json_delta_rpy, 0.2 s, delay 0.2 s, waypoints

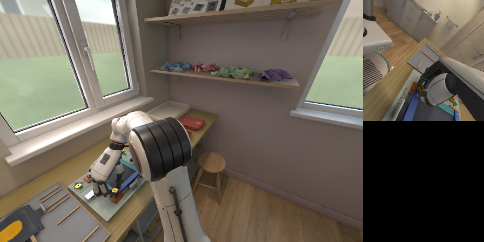R 512 45 871, 0 0 -100, -30 95 0, 16, tips 21 46 176, 34 84 178, 8 83 177, -14 60 80, -31 59 72. Base. Camera 8 95 1452, 64 -59 -49, -68 -73 0

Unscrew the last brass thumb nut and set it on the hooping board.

{"arm": {"position": {"x": 0.2, "y": -0.5, "z": -2.8}, "rotation": {"roll": 0.1, "pitch": 0.1, "yaw": -0.2}, "grip": 0.13, "thumb": {"thumb_x": 0.2, "thumb_y": -1.6, "thumb_z": 0.1}, "index": {"index_x": 0.1, "index_y": 1.8, "index_z": 0.0}, "middle": {"middle_x": 0.0, "middle_y": 1.7, "middle_z": 0.2}, "ring": {"ring_x": -0.1, "ring_y": -0.4, "ring_z": 0.1}, "little": {"little_x": 0.6, "little_y": 0.0, "little_z": -0.1}}, "base": {"forward": 0.4, "left": -0.4, "turn_left": 0.0}}
